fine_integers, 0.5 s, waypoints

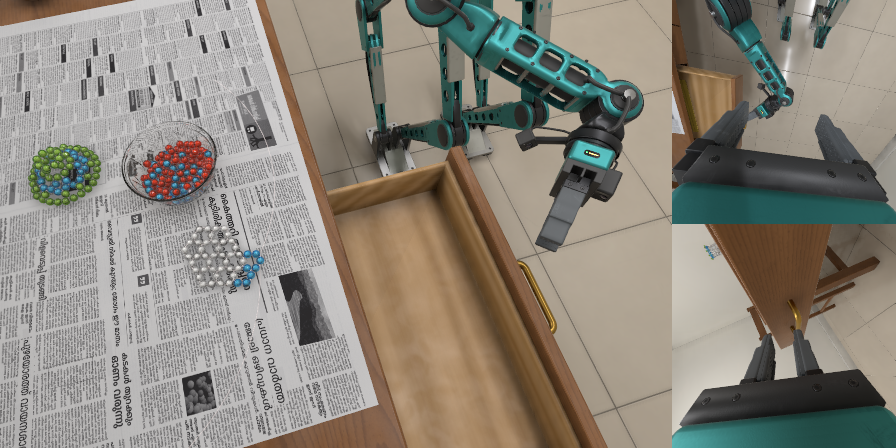R 617 -202 708, 69 -69 -24, -4 29 -96, 28. L 402 -80 1053, 0 0 -100, 0 100 0, 94. Camera 753 -544 1253, -40 11 -91, 28 96 0
61681,-20210,70826,-6336,20088,-14630,2825,40187,-7959,105333,-12,-31409,8,9400

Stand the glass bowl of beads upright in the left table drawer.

59971,-22903,82314,-9262,20879,-12904,2825,40189,-7946,105334,-9,-31414,4,9400
